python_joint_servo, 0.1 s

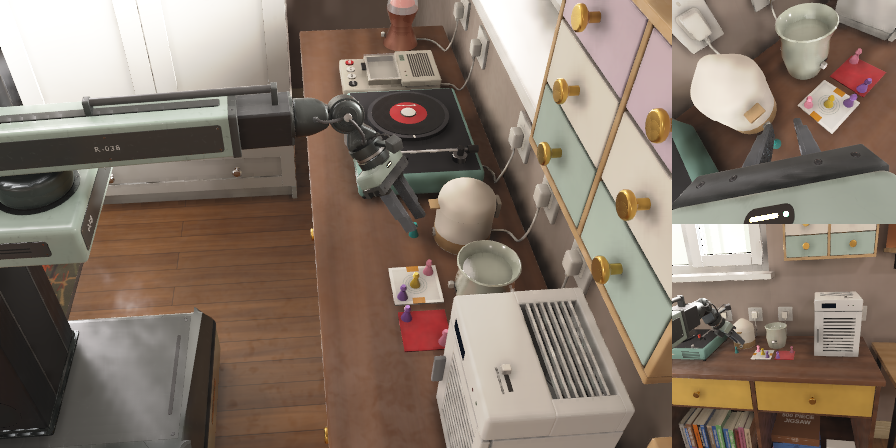R joints -3 80 -25 -60 43, 781 -54 71, 51 -34 -79, -55 -84 1, 34. Torso joints 532. Camera 559 -1020 996, 5 72 -69, 100 -7 -1
arm.servo_j([-0.056, 0.080, -0.442, -1.054, 0.749])
arm.gripper.move(0.034)
torso.move(0.532)

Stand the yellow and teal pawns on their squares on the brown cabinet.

arm.servo_j([-0.079, 0.087, -0.394, -1.074, 0.702])
